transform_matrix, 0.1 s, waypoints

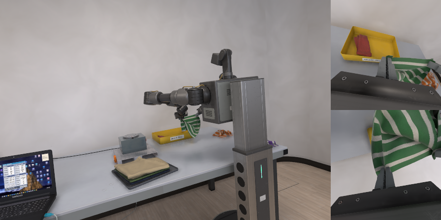R 594 -56 248, 83 26 -50, -22 97 13, 3. L 594 124 247, 82 -27 -50, -23 -96 13, 3. Base. Camera -990 899 545, 92 -37 -12, -38 -92 -11
right matrix: -0.513 -0.224 0.828 0.594 0.000 0.965 0.261 -0.056 -0.858 0.134 -0.496 0.248; gripper: 0.003
left matrix: 0.517 -0.229 0.825 0.594 -0.003 -0.964 -0.265 0.124 0.856 0.134 -0.499 0.247; gripper: 0.003
base: 0.000 0.000 0.000

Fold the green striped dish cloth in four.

right matrix: -0.433 -0.245 0.867 0.588 -0.005 0.963 0.270 -0.056 -0.901 0.112 -0.418 0.311; gripper: 0.004
left matrix: 0.433 -0.242 0.868 0.589 -0.009 -0.964 -0.264 0.123 0.901 0.107 -0.419 0.311; gripper: 0.000
base: 0.000 0.000 -0.001
